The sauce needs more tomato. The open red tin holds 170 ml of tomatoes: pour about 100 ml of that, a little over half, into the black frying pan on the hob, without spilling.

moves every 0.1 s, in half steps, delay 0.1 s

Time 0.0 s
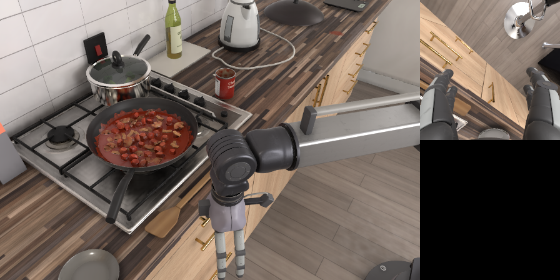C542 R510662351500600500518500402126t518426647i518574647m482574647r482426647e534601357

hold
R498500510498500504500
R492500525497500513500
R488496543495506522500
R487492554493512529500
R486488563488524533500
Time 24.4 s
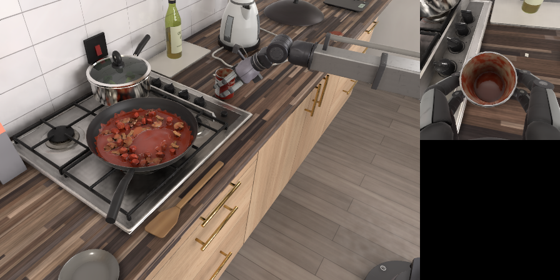C542 R516667512437571530542500591072t519455647i518543647m482544647r482454647e577623483

hold
hold
R506500498t500495500i500505500m500505500r500496500
R517500492t500490500i500510500m500510500r500490500
R533500484t500485500i500515500m500515500r500485500
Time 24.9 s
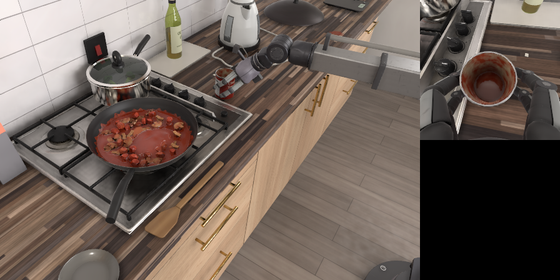C542 R516667511437571530542500591079t519452647i518548647m482548647r482452646e578623483

R551500477t500484500i500517500m500518500r500483500
R569500470t500485501i500518500m500518500r500482500
R585500462
R591500457t500493500
R588500460t500496499
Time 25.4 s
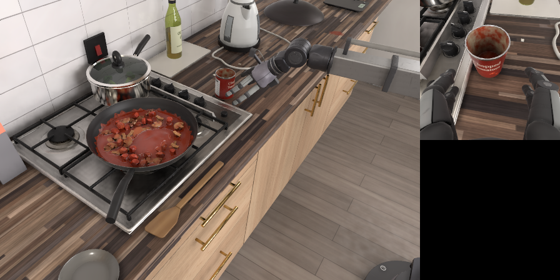C542 R534667503437571530542500591126t519429648i518573647m482573647r482426647e598623473

R573502467t500498499
R557502475
R539502481
R517500492
hold
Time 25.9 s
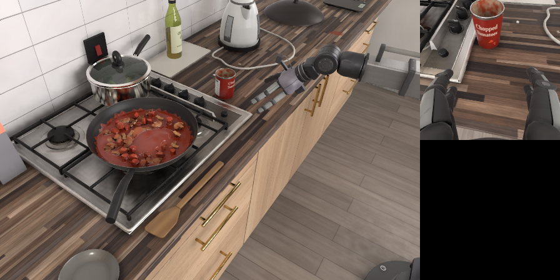C542 R549667496437571530542500591126t519426647i518574647m482574647r482426647e611623467

hold
hold
hold
hold
hold
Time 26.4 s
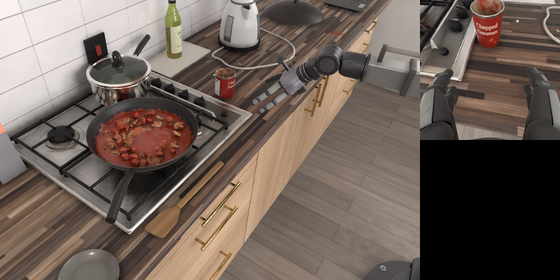C542 R549667496437571530542500591126t519426647i518574647m482574647r482426647e611623467

hold
hold
hold
hold
hold
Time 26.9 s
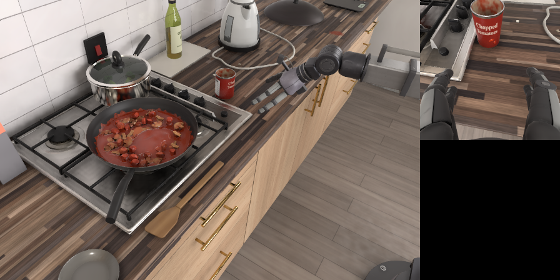C542 R549667496437571530542500591126t519426647i518574647m482574647r482426647e611623467

hold
hold
hold
hold
hold
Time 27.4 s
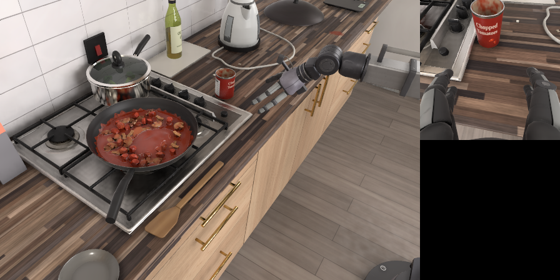C542 R549667496437571530542500591126t519426647i518574647m482574647r482426647e611623467

done
